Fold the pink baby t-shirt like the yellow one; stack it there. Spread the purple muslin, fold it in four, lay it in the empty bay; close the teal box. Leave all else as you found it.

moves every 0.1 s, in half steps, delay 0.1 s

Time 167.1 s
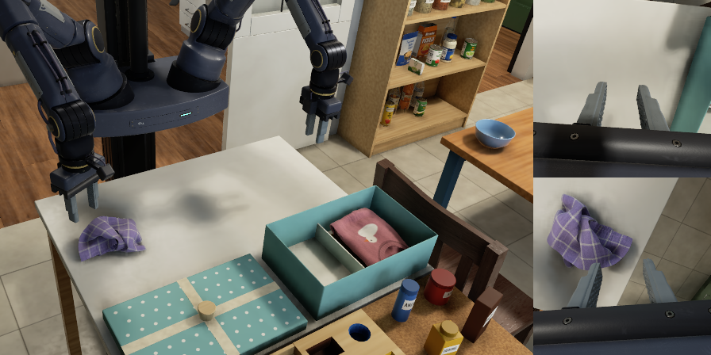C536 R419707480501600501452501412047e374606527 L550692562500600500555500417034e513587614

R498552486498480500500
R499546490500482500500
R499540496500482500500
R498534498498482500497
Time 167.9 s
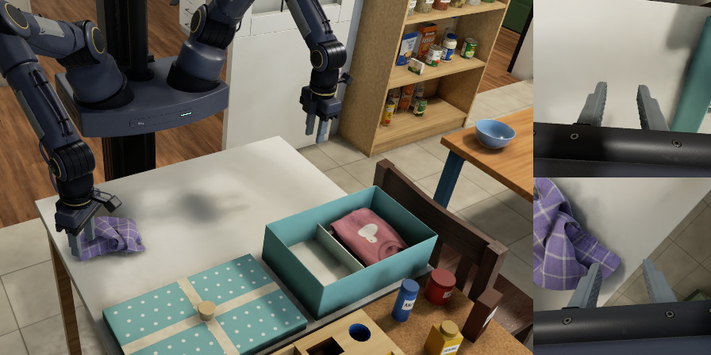C536 R418724477500600501477501403044e375617520 L550692562500600500555500417034e513587614

hold
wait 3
R498506502
R496514502
R496522502
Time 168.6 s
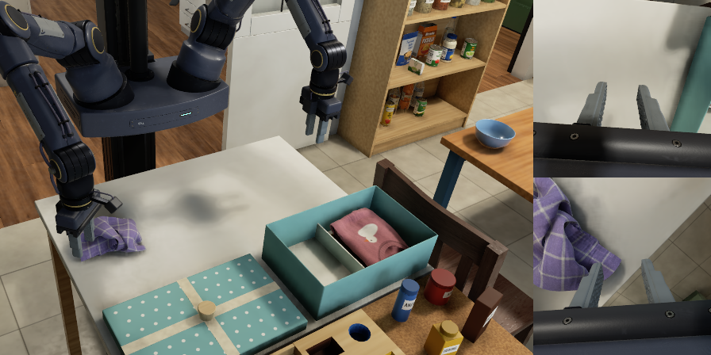C536 R418725477500600501477501403044e375618520 L550692562500600500555500417034e513587614

R496524502
R499526504498498500500
R499526504
R498524502
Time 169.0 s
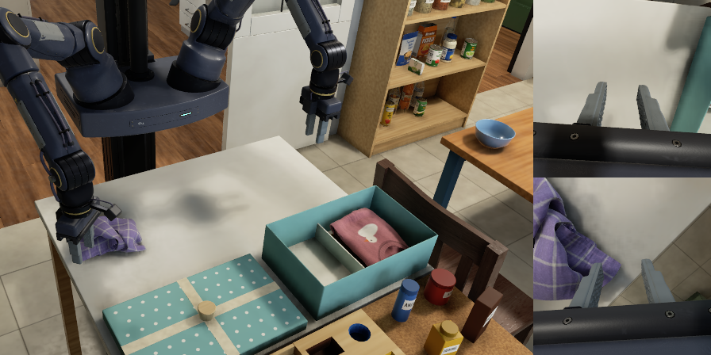C536 R418731477500600501478501403044e375621518 L550692562500600500555500417034e513587614

R498522502
R498516502
R500510502
R500506502
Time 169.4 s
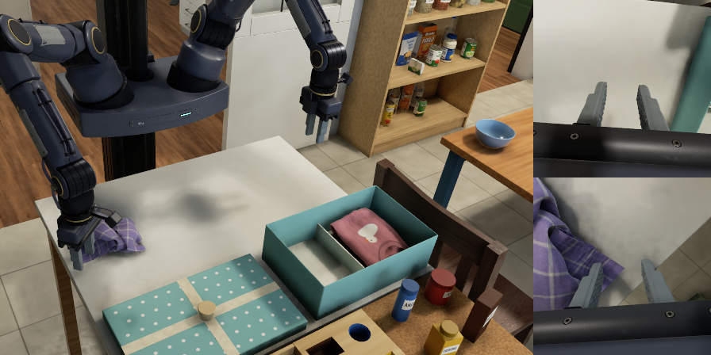C536 R417736477500600501478501403044e376624517 L550692562500600500555500417034e513587614

hold
hold
hold
R498500502
R494502503
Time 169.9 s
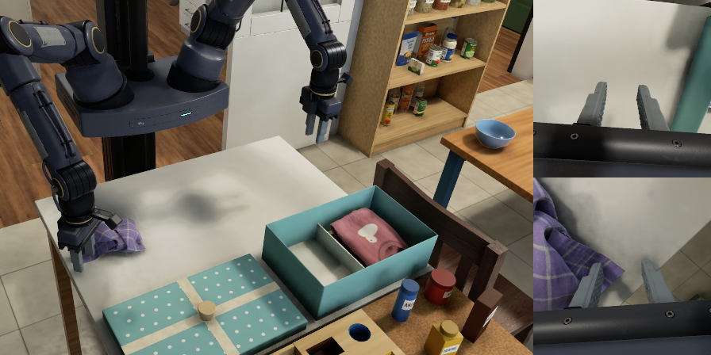C536 R417736477500600501477501403044e376624517 L550692562500600500555500417034e513587614

R492504503
R494504503
R498504502
R500504502
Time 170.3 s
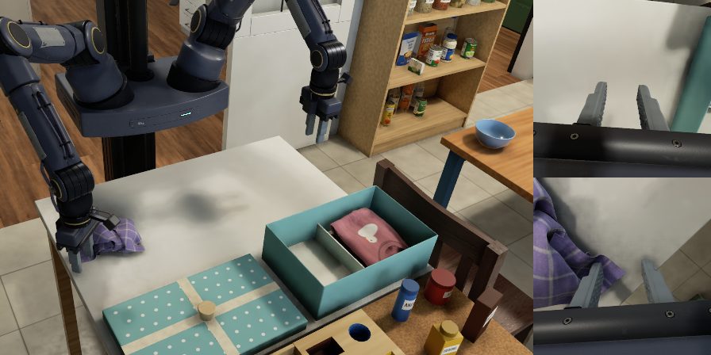C536 R416737477500600501478501403044e376624517 L550692562500600500555500417034e513587614

R498506502
hold
R498504502500500500493
R501504504
R501504506498500500486
R501502506
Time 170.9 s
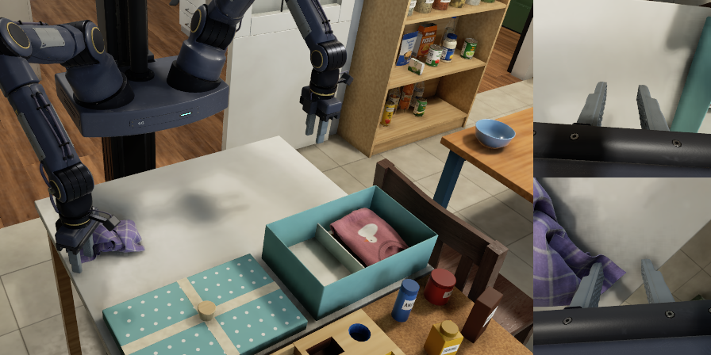C536 R417737478500600502477502403031e375624517 L551692562500600500555500417034e513587614

R499504504498500500492
R499504506
R499504506498500500493
R499504508
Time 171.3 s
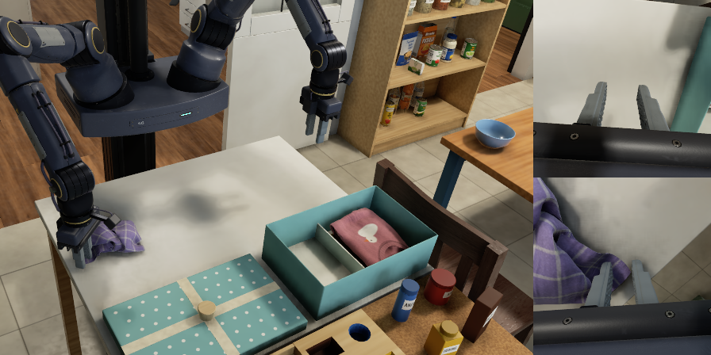C536 R417737479501600501477501403016e375624517 L551692562500600500555500417034e513587614

R501504508500500500494
R501504508
R499504506500500502495
R501504508
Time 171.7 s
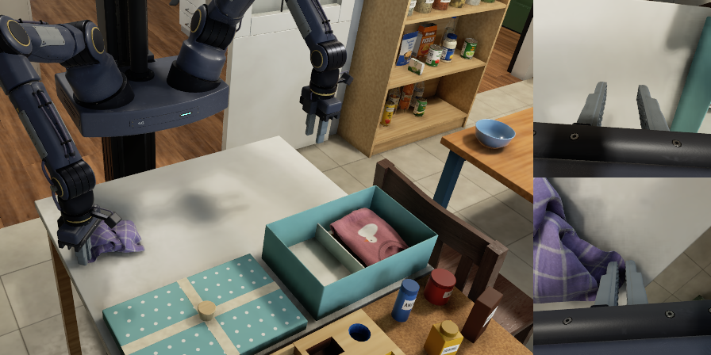C536 R417737480501600501477501403002e376623517 L550692562500600500555500417034e513587614

R501504508
hold
R499504506
R499504506
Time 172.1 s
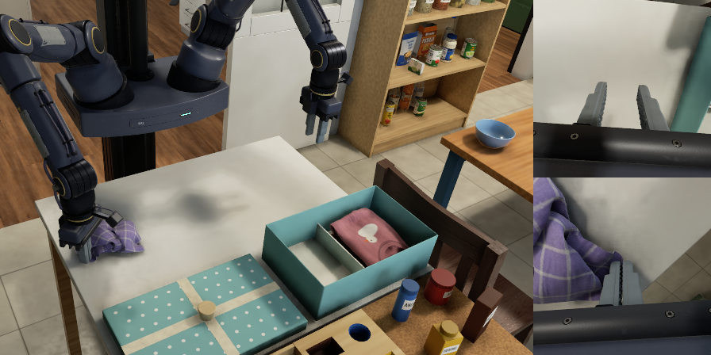C536 R417737480500600501477501403001e376623517 L550692562500600500555500417034e513587614

R499504506500500500500
hold
hold
R499496504
R499492506
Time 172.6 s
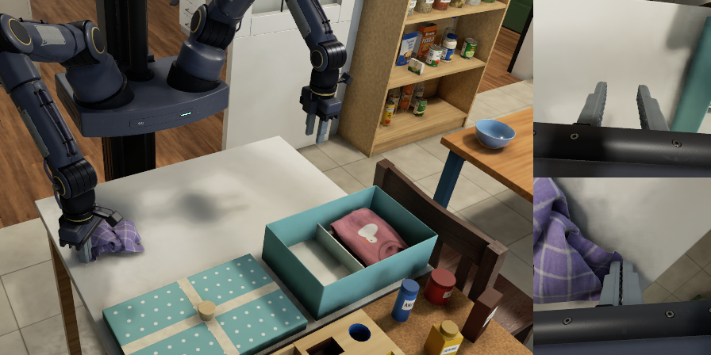C536 R417737480500600500477500403001e376623518 L551692562500600500555500417034e513587614

R501486506
R501480504498500500500
R501478504
R503476506
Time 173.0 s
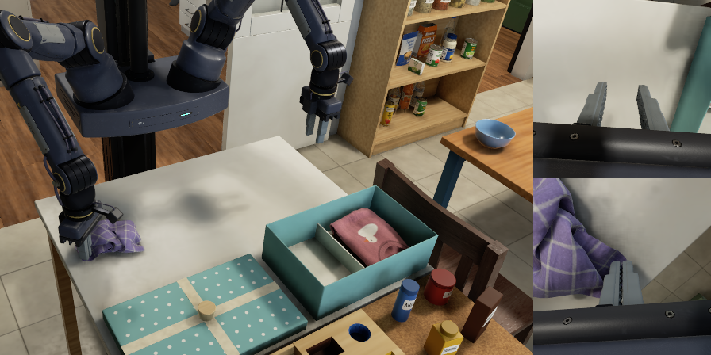C536 R417734481500600500477500403001e376620519 L550692562500600500555500417034e513587614

R503474506
R503472506
R503470506
R503468508500504500500
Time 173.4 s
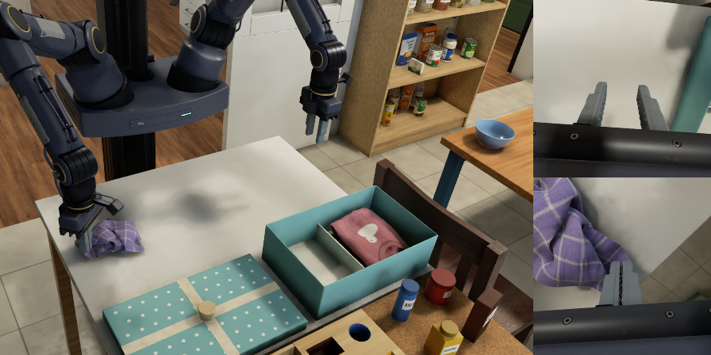C536 R418729482500600500477500403001e375616521 L550692562500600500555500417034e513587614

R503466510500514500500
R505464509500526500500
R505462509500532500500
R506460511500534500500
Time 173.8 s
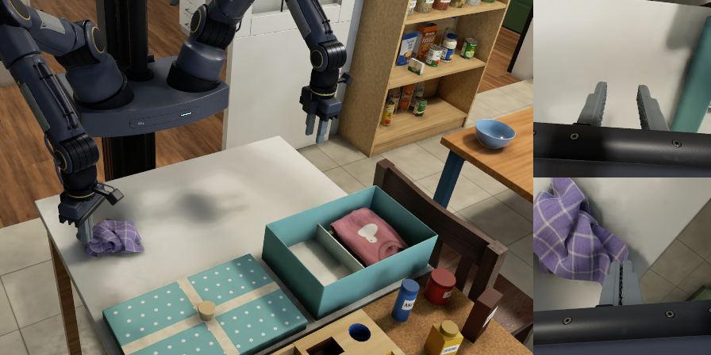C536 R419721483500600500465500406001e376610524 L550692562500600500555500417034e513587614

R506456511500534500500
R506458511500534500500
R510456513500536500500
R510452515500538500500
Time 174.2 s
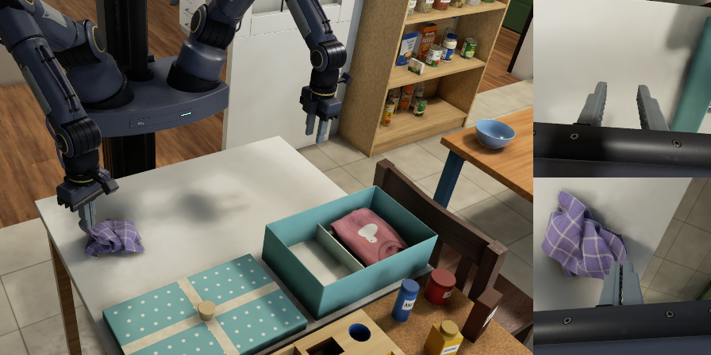C536 R420712485500600500442500419001e377603529 L550692562500600500555500417034e513587614

R510450517500538500500
R508452517500538500500e499476522
R510450519500538500500e499476522
R510450519502538500500e503474524
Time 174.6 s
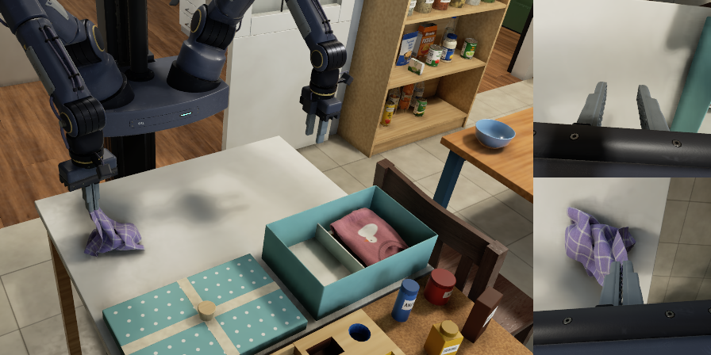C536 R423702489500600500421500439001e377596535 L551692562500600500555500417034e513587614

R512448519500538500500
R512448519500540500500
R515448520500540500500
R515448520500538500500
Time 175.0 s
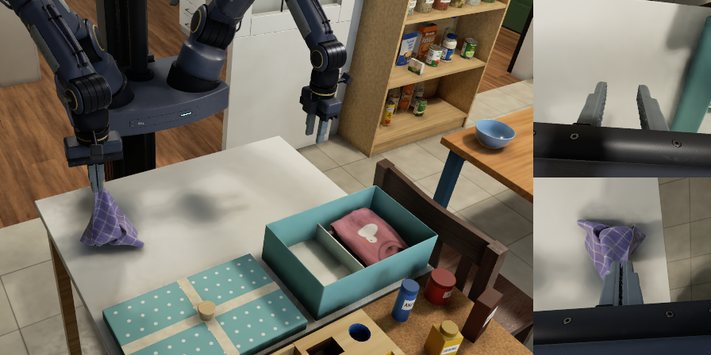C536 R425691493500600500406500465001e378590541 L551692562500600500555500417034e513587614

R515446520500538500500
R513448521500538500500
R515450520500538500500
R517450522500538500500
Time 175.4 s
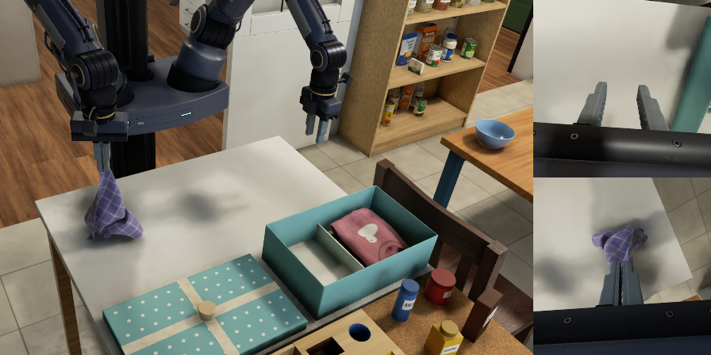C536 R429679497500600500400500494001e379585548 L551692562500600500555500417034e513587614

R515450520500538500500
R515450520500536500500
R515452522500536500500
R515454522500536500500
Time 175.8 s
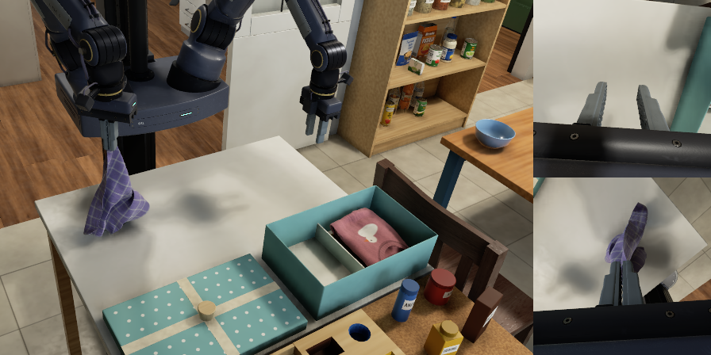C536 R432668501500600500402500522001e380581553 L551692562500600500555500417034e513587614

R515454520500536500500
R515456520500532500500
R515458520500532498500
R517458520500532498500
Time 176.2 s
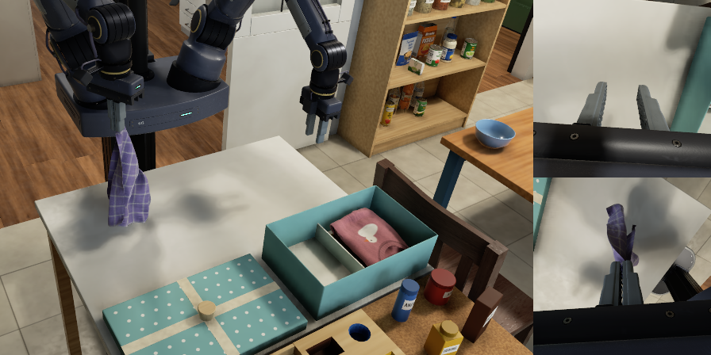C536 R436659505500600500412500547001e380579557 L551692562500600500555500417034e513587614

R514464518500530500500
R514464518500528500500
R512466517500526500500
R512468517500526500500
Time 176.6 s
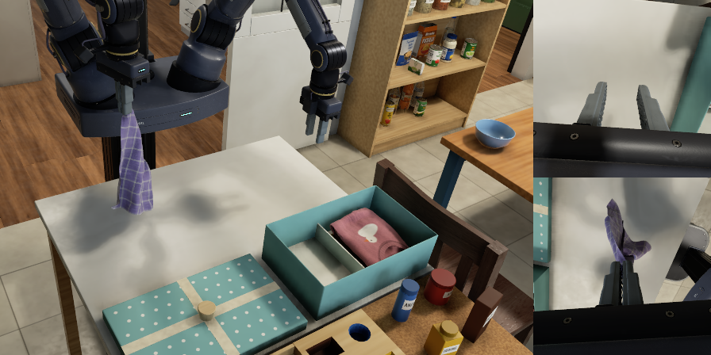C536 R439651509500600500424500565001e380578560 L551692562500600500555500417034e513587614

R512470515500524500500
R510472515500522500500
R508476513500520500500
R508478513500518500500
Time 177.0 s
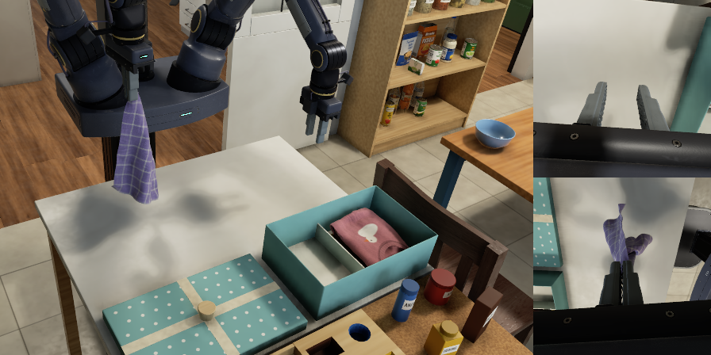C536 R442645512500600500437500578001e381577561 L551692562500600500555500417034e513587614

R507480511500518500500
R507482509500514500500
R503490506500508500500
hold
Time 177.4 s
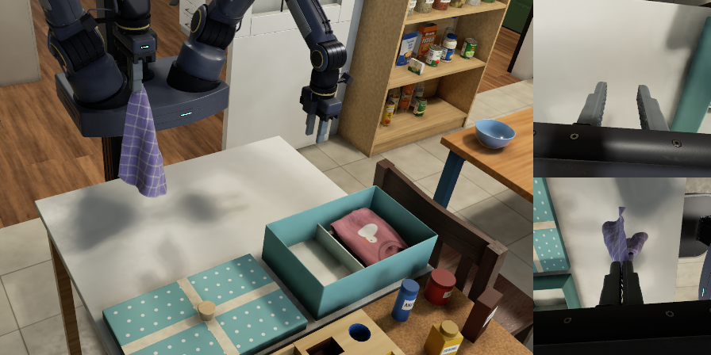C536 R444641514500600500447500585001e381577562 L551692562500600500555500417034e513587614

hold
hold
hold
hold
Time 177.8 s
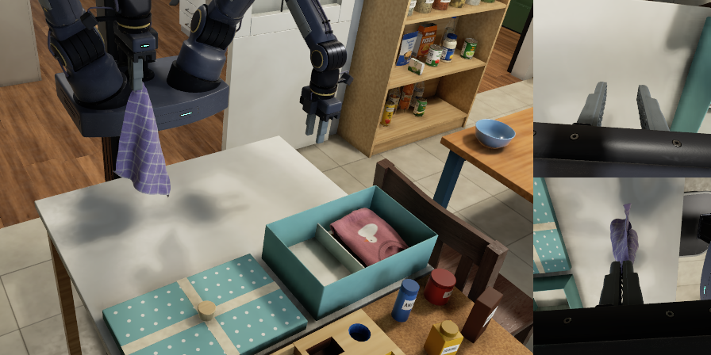C536 R444641514500600500447500585001e381577562 L551692562500600500555500417034e513587614

hold
hold
hold
hold
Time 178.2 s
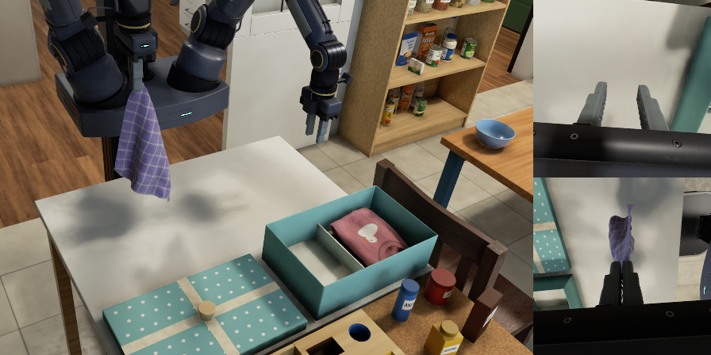C536 R444641514500600500447500585001e381577562 L551692562500600500555500417034e513587614

hold
hold
hold
hold
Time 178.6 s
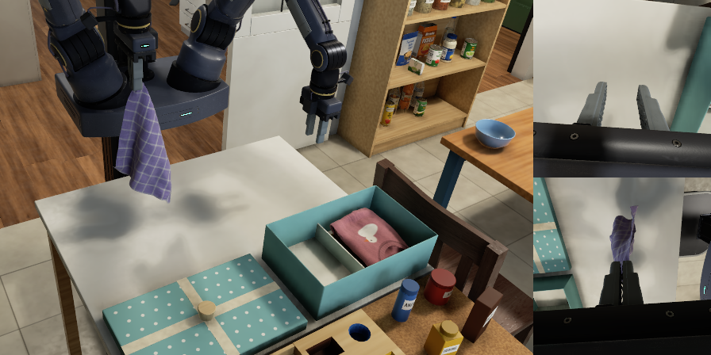C536 R444641514500600500447500585001e381577562 L551692562500600500555500417034e513587614

hold
hold
hold
hold
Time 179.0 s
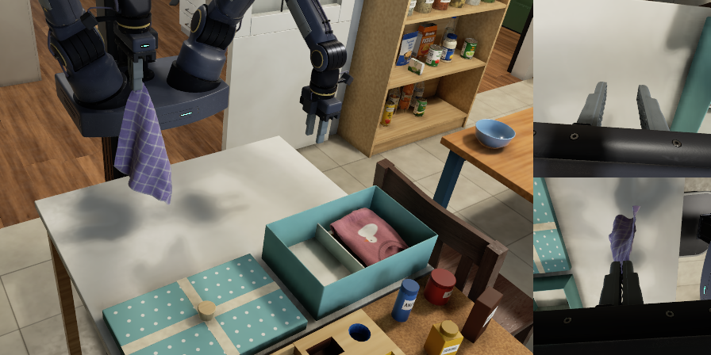C536 R444641514500600500447500585001e381577562 L551692562500600500555500417034e513587614

hold
hold
hold
hold
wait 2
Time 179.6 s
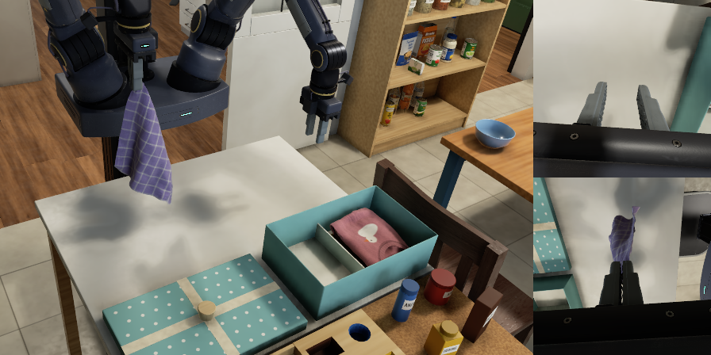C536 R444641514500600500447500585001e381577562 L551692562500600500555500417034e513587614

hold
hold
hold
hold
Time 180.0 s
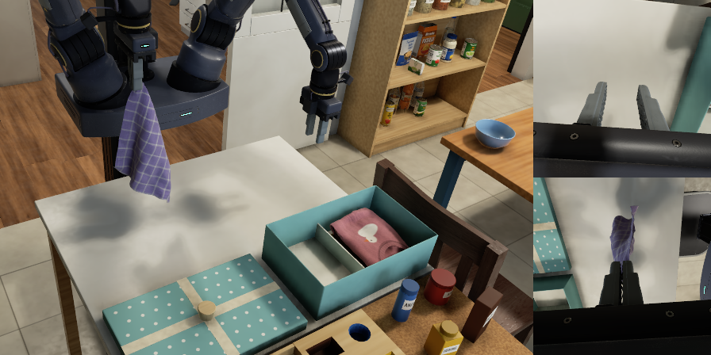C536 R444641514500600500447500585001e381577562 L551692562500600500555500417034e513587614

hold
hold
hold
hold
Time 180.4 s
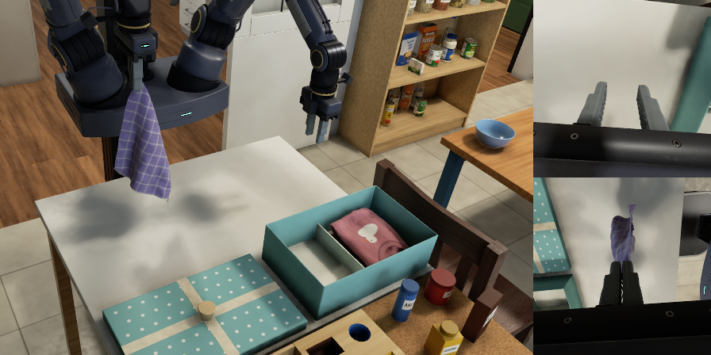C536 R444641514500600500447500585001e381577562 L551692562500600500555500417034e513587614

hold
hold
hold
hold
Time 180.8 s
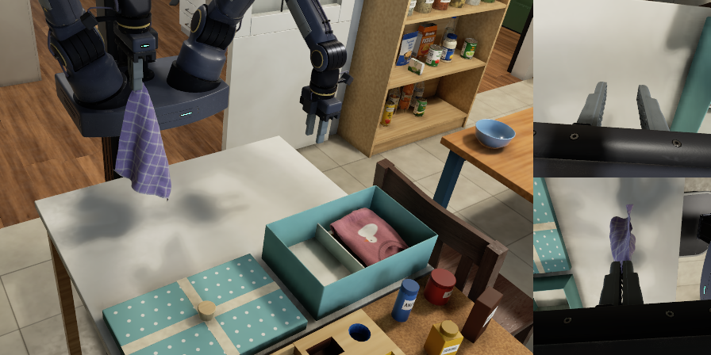C536 R444641514500600500447500585001e381577562 L551692562500600500555500417034e513587614

hold
hold
hold
hold
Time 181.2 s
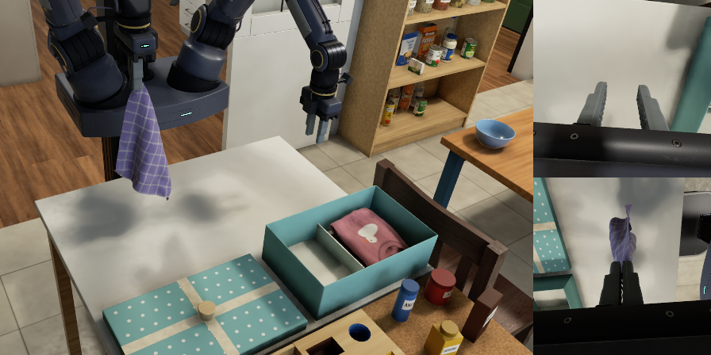C536 R444641514500600500447500585001e381577562 L551692562500600500555500417034e513587614

hold
hold
hold
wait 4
R500498502500492500500 L496498501498500502500
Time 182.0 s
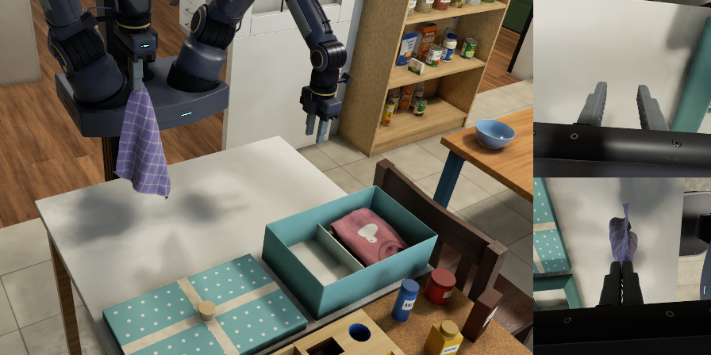C536 R444641514500600500447500585001e381577562 L551692562500600500555500417034e513587614

R502498502500484498500 L494498497495500507503
R504498501500480498500 L491496495493500509500
R504498501500478500500 L492496497495500509500
R502500502500476500500 L491496495495500509500
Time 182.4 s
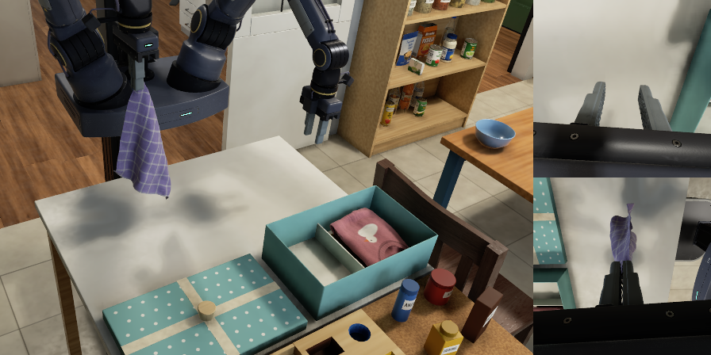C536 R445641514500600500436500577001e382577561 L549692561494600496555500417037e515587615

R502500502500476500500 L489498495493500509500
R504498501500474500500 L489498495491500509500
R504498503500474500500 L489498495493502511500
R504500503500472500500 L487496494493500511503
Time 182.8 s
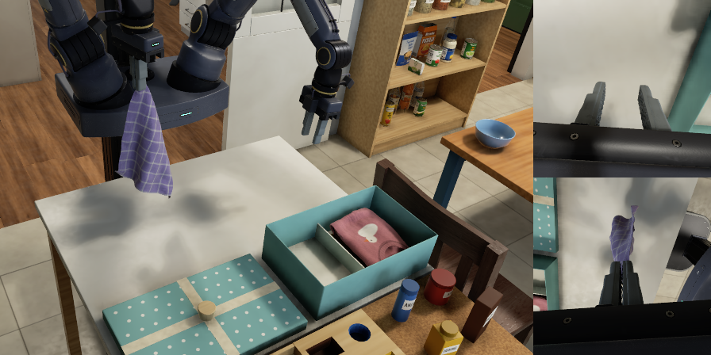C536 R446641514500600500422500563001e382577560 L547691560487599491555500416037e517588617

R504500501500470500500 L487496494491500511500
R504498501500470500500 L485496494491500511500
R504498501500470500500 L485496492492500513504
R506498501500468500500e500506488 L485496492492500513500
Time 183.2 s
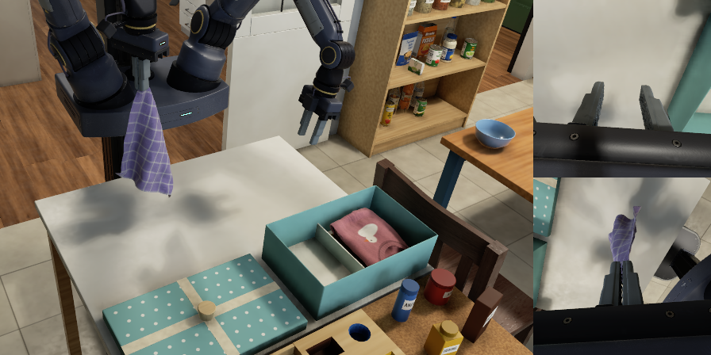C536 R447641514500600500410500544001e383578559 L544691558478597485555500416041e520588619

R506498501500466500500 L485498492492500513500
R504500501500466500500 L483498490492502513500
R504500501500466500500 L483496490492500513503
R506498501500464500500 L483496490492500513500
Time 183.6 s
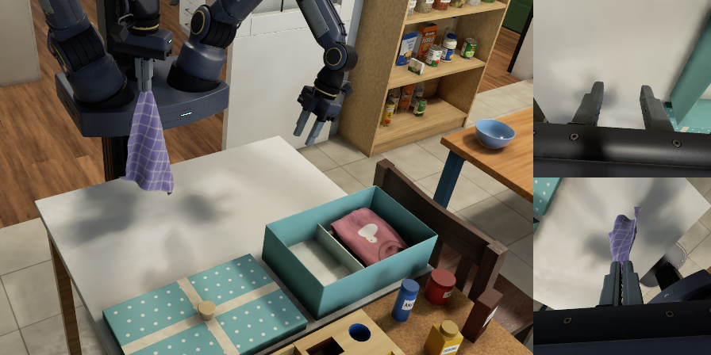C536 R449641514500600501402500519001e383579557 L541690555469593480555500416044e523590620

R506498501500464500500 L483496492490500513500
R506498501500464500500 L481496490490500513500
R506498501500464500500 L481496490490500513500
R506500501500462500500 L480496488490502515500
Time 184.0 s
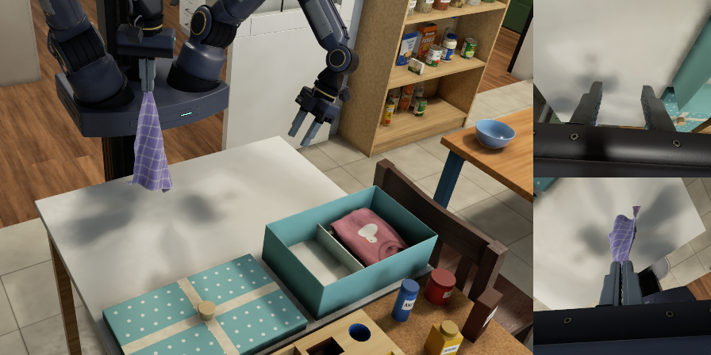C536 R450641514500600501400500491001e384579556 L537690553459587473555500416044e525591621

R504500501500462500500 L480496488490502515504
R504498501500462500500 L478496489492500515500
R506498501500462498500 L476496489492500515505
R506500501500462498500 L478496487490500515500
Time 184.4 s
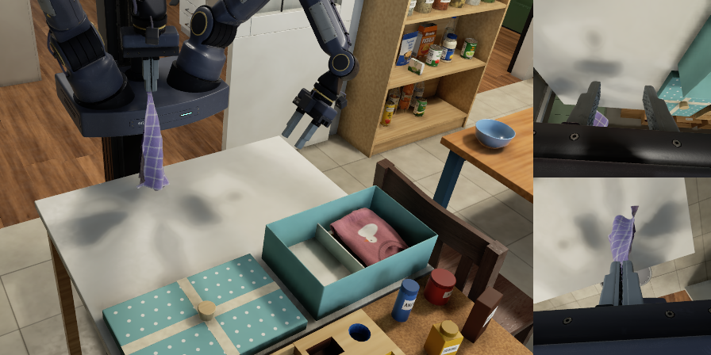C536 R452641513500600501407501462001e385580554 L533689550449580468554500416049e529594621

R506500501500462500500 L478496487490500515500
R506498501500462500500 L476496487490500513500
R506498501500462500500 L476496487490500513503
R506498501498462500500 L476496487490500515500
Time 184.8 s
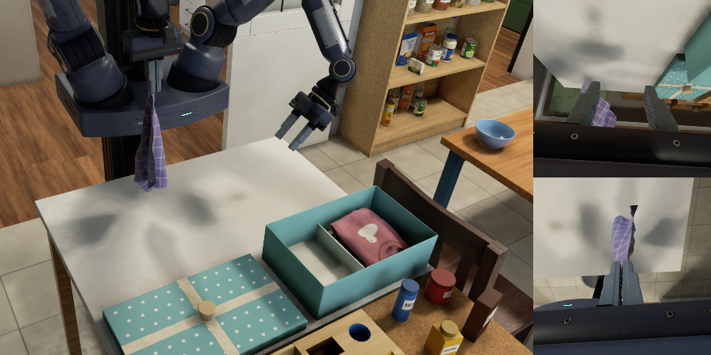C536 R454641513500600501422501437001e385581552 L528689547441571462554500416052e532597621

R506498501498462500500 L476496487490500515500
R504498501500462500500 L476496487490500515500
R504500501500462500500 L474496487490500515503
R506500501500462500500e504510483 L474496485490500515500
